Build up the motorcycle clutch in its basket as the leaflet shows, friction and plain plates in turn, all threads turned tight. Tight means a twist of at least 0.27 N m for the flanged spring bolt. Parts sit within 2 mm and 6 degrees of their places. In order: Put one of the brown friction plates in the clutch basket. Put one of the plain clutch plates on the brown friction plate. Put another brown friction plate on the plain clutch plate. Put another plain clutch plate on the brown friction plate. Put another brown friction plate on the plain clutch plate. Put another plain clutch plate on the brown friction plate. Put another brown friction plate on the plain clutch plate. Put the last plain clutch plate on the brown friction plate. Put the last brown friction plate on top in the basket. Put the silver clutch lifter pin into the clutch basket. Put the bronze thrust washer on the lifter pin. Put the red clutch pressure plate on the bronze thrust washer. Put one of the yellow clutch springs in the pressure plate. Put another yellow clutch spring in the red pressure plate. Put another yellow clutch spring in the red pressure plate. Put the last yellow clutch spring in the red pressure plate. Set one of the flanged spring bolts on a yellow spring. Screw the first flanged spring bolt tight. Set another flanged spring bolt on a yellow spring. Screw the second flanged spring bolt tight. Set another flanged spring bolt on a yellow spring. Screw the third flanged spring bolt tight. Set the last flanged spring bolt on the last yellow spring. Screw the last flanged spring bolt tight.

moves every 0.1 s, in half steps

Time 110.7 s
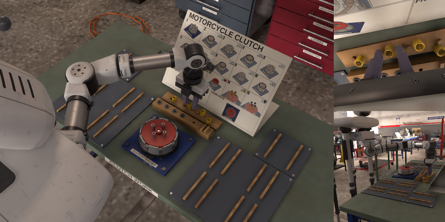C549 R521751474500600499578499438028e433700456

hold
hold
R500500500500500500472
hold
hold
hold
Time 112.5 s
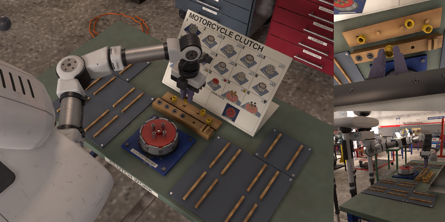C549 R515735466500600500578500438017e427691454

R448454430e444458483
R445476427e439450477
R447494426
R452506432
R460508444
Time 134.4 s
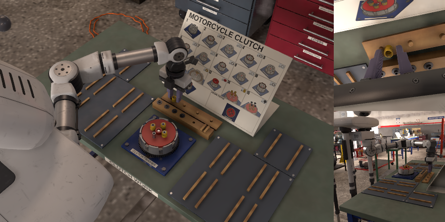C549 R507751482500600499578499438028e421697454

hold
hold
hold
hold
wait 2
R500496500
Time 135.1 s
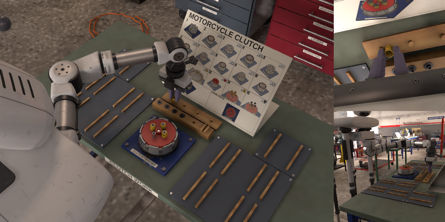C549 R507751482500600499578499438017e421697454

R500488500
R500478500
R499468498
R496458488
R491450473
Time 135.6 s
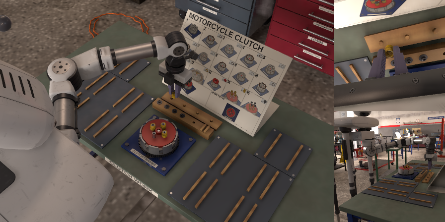C549 R506744481500600499578499438017e421694454

R484440452
R480436434
R475442421
R473452413
R469472408
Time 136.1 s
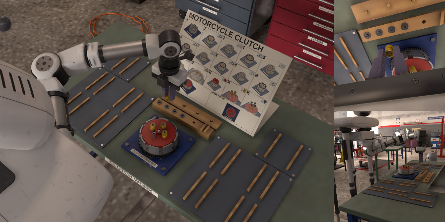C549 R500729462500600500578500438017e413686451

R465492405
R465506405e458490483
R467508409
R471506421
R476506431
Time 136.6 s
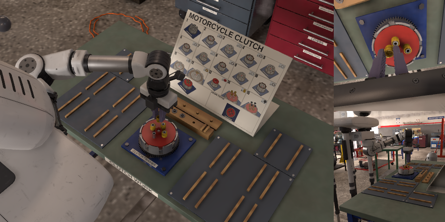C549 R491730439500600500578500438017e403683446

R481506445
R484504455
R489502470499500498500
R493502481
R497502490
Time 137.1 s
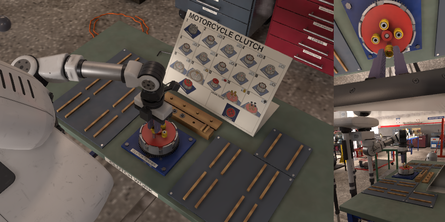C549 R488731430500600499578499438017e400683445

hold
hold
hold
R498502501
R498506501
R500508500
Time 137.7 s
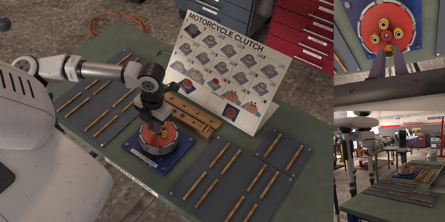C549 R488732430500600499578499438017e399683445

R500508500
R500508500
R500510500
R500516500
R500518500
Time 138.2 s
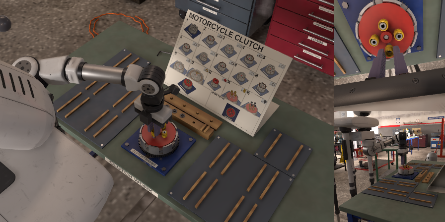C549 R488735430500600499578499438017e399685445

R500516500
R500512500
R500510500
R500506500
hold
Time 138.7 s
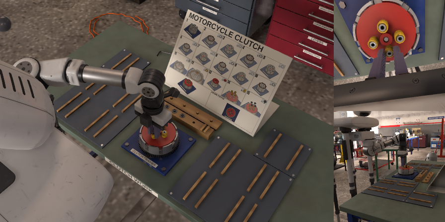C549 R488738430500600499578499438017e399686446

hold
R500502500500500500510
R500502500500500500507
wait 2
R500488500
R500468500
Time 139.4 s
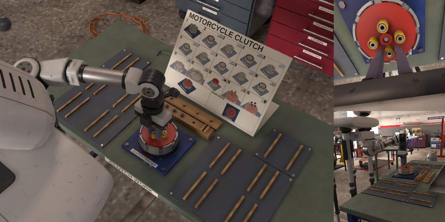C549 R488737430500600499578499438024e399686446

R505456506500482500496
R514458520500450500500
R525470532500424500500e520446490
R533486542500414500500e529448492
R538496548500410500500e535482507
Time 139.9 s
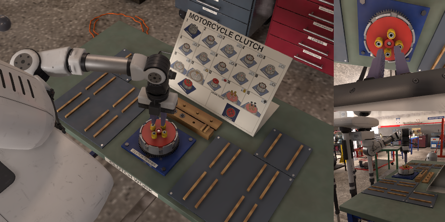C549 R493729436500600499598500480020e403675444

R539500550500408500500e539500514
R540502552500408500500e539500514
R539504550500410500500e539508516
R538510548500410500500e539506514
R537520546502408499500
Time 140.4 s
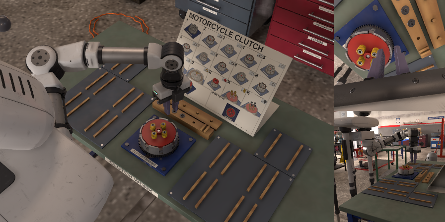C549 R503729449500600498580502559020e414676448

R534528545502408499500e535510511
R533536542502410499500e533528517
R530544536500410500500
R525548532502408499500
R518546522502418499500
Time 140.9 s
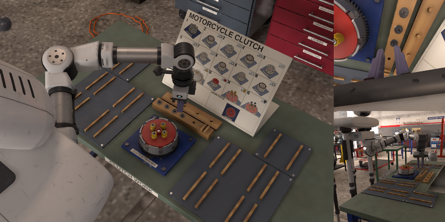C549 R511739459500600498509502600020e422679451

R511540512502434499500
R505526506502458499500
R501512502500482500500
R500502500500496500500
hold
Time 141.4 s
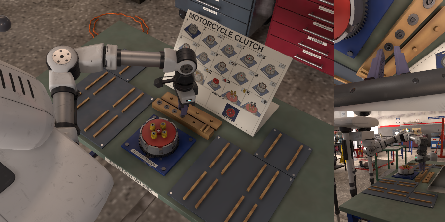C549 R513745461500600499476501597020e424680451

hold
R499508498
R501518497
R501522497
R502520499
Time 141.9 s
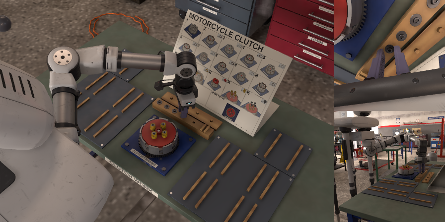C549 R513749461500600499476501597020e424681451

R500514500
R500508500
R500504500
hold
R500500500500500500480
hold
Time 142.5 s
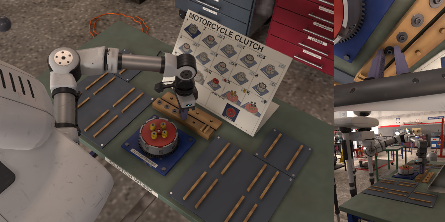C549 R513750461500600499476501597020e424682452

hold
hold
hold
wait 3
R500490500
R500480500
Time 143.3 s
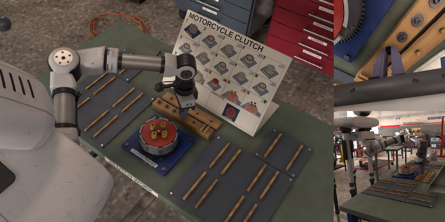C549 R513750461500600499476501597009e424681452

R500464500
R500454500500494500500
R500448500500466500500e499480494
R500448500500436500500e498492496
R500448500500418500500e499494498
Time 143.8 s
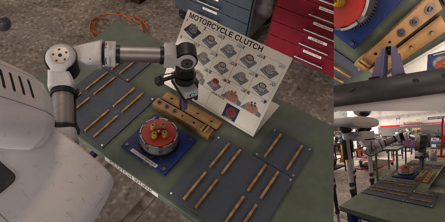C549 R513738461500600499454501589009e424677450

R497450495500412500500e496494497
R488456486500412500500e489482492
R478466475500412500500e478492493
R472480467500410500500e471492492
R468496460500410500500e468502494
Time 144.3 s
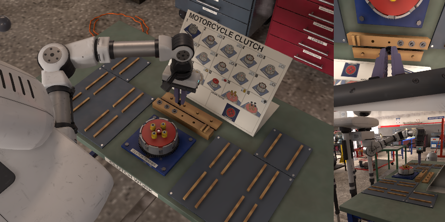C549 R509728456500600499404500529009e420675449

R466504459500412500500e465504493
R466506459500412500500e466498490
R467504458498412501500e468504494
R467504458498412501500e468498490
R469506462500416500500e469504491
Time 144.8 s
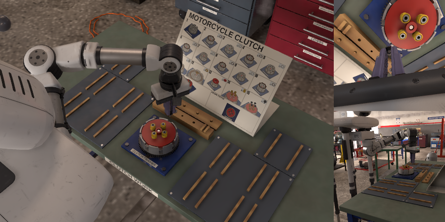C549 R500729445500600499413499451009e410675446

R472504467500426500500e472508494
R480504474498444501500e478504496
R487504484498464501500
R494502492500482500500
hold
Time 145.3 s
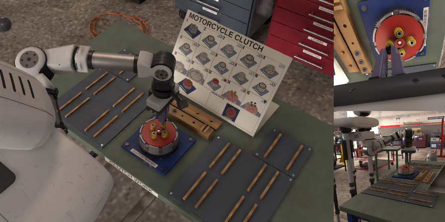C549 R495730439500600499443499418009e406675445

hold
hold
R500502500
R500506500
R500508500
R500508500
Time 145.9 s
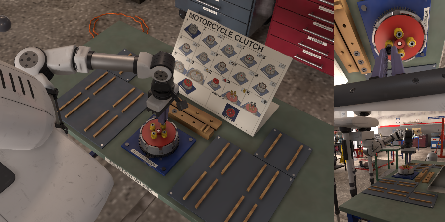C549 R495731439500600499443499418009e406675445

R500508500
R500508500
R500510500
R500510500
R500508500
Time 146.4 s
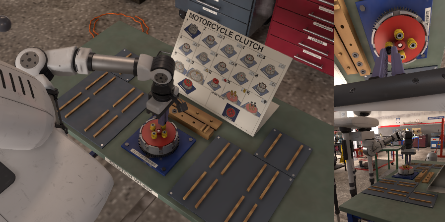C549 R495734439500600499443499418009e406676445

R502504499
hold
hold
R502504499500546500500
R502504499500590500500
R502504499498610501500e503550519
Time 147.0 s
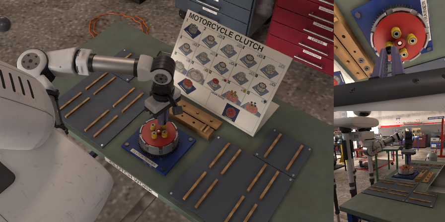C549 R495734439500600500421499439009e406679446

R502504499498612501500
R502504499499614498500
R501504497499614498500
R501504497500612500500e504526507
R499504498498612501500e504510503
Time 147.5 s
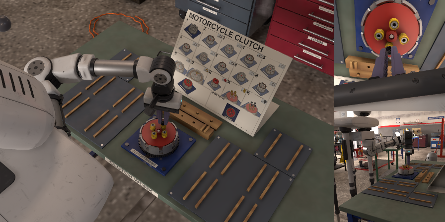C549 R495734439500600500406500535009e407689450

R499504498498614501500
R499504498498614501500e497498499
R499504498498612501500
R499504498500612500500e496494497
R500504500500614500500e499496498
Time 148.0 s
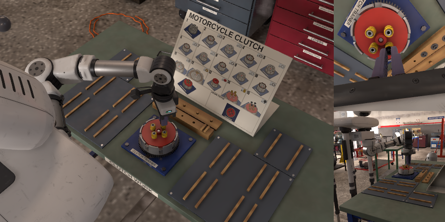C549 R496734439500600500481500598009e407689450

R500504500498614501500
R500504500499612503500e498500501
R500504500500612500500
R500504500500612500500e501508502
R500504500500614500500e499496498
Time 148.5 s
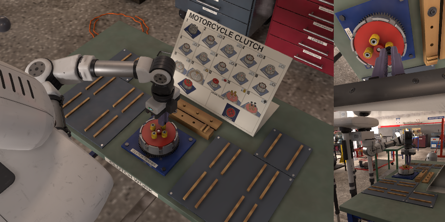C549 R496734439500600499573500568009e407690450

R500504500500614500500
R500504500500612500500e499494498
R500504500500612500500e502498499
R500504500500612500500e498506501
R501504502501614502500e500498500
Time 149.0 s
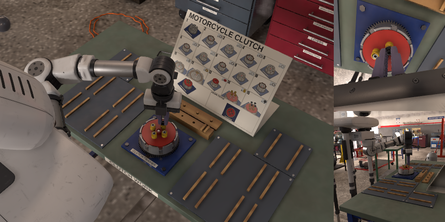C549 R495734439500600499596499473009e407690450

R501504502500614500500
R501502502500612500500e499494498
R501502502500612500500e502498499
R500502500500612500500
R500502500500604500510
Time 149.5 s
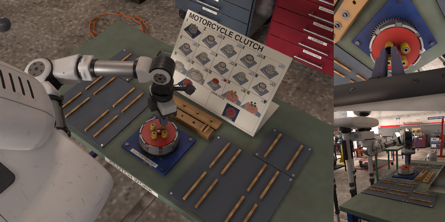C549 R495734439500600499528499404009e407691450

R502502499500568500505
hold
R500502500
hold
hold
